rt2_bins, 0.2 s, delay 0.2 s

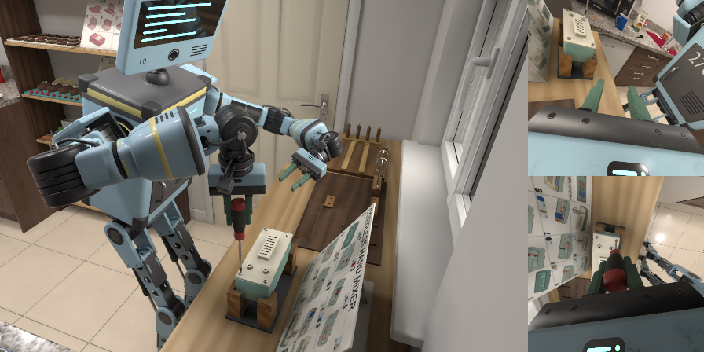R 467 -349 302, 1 1 -100, -92 -38 -1, 29. L 477 24 183, -46 -81 -36, -88 40 24, 42. Base. Camera 714 -910 760, -28 82 -50, 94 33 2

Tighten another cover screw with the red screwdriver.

0 128 128 128 127 127 214 254 128 128 128 128 128 128 157 128 128 128
